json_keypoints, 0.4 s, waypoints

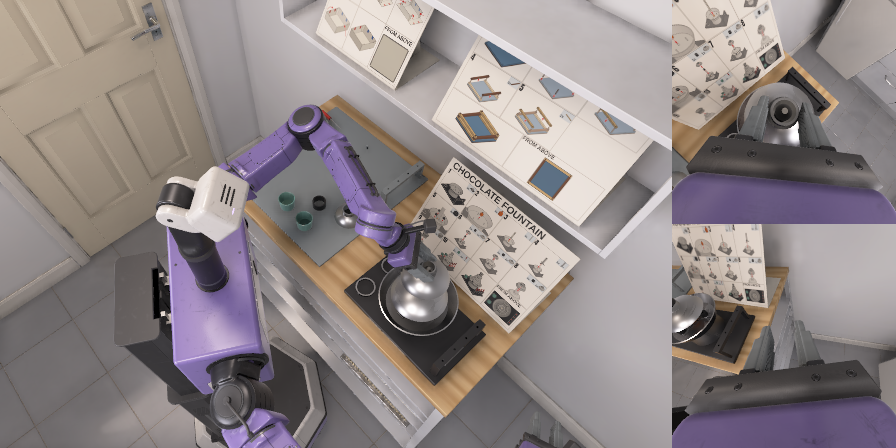R 660 -404 255, 55 65 -53, 76 -65 0, 31. L 529 -23 287, 59 -28 -75, -43 -90 0, 43. Base. Camera 200 -490 1325, 12 52 -85, 98 -22 0
{"right": {"points": [593.7, -481.5, 318.6, 640.5, -387.5, 255.2, 679.4, -420.7, 255.4]}, "left": {"points": [457.9, 11.2, 377.7, 515.8, -51.2, 287.5, 542.7, 5.9, 287.3]}, "base": [0.0, 0.0, 0.000]}

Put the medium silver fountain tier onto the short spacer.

{"right": {"points": [594.0, -480.1, 319.3, 640.2, -386.4, 255.0, 679.1, -419.6, 254.9]}, "left": {"points": [457.3, 11.3, 326.0, 517.3, -46.7, 235.8, 540.3, 1.2, 236.0]}, "base": [0.1, 0.0, 0.000]}
